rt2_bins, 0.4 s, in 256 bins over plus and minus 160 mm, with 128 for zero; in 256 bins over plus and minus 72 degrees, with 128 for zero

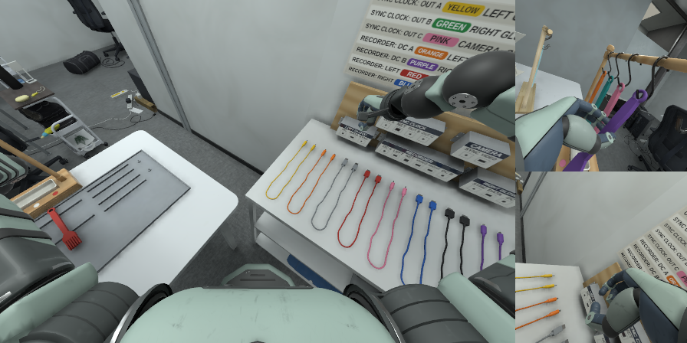R 532 -297 286, 17 -2 -99, 98 -8 17, 7, tips 15 25 90, 15 53 92, 6 36 62, -8 34 56. L 343 848 230, 50 83 -24, 86 -52 0, 11, tips 13 -27 104, 19 -51 105, 5 -51 105, -8 -36 47. Base. Head 0 55. Camera 126 2 618, 57 0 -82, 0 -100 0

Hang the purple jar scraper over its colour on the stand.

0 128 128 128 128 128 128 233 128 128 128 128 128 128 128 128 128 128 128 128 135 136 123 139 120 128 255 129 122 125 128 131 127 128 131 127 128 128 128 128 128 128 128 128
